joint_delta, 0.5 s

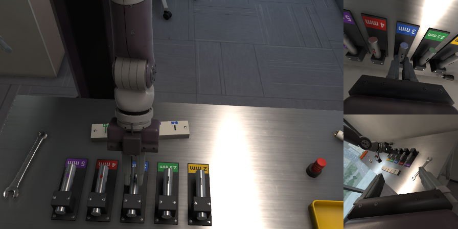R joints 20 1 84 97 -74 -68 -158, 358 -84 984, 53 76 -39, 65 -65 -38, 94. L joints 6 32 60 69 -17 -11 11, 533 230 861, 50 0 -87, 0 100 0, 14. Torso joints 781. Camera 803 285 1443, -60 3 -80, -2 100 5

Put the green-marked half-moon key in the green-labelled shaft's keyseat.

R501500500500500500499500 L489446530525543500473500
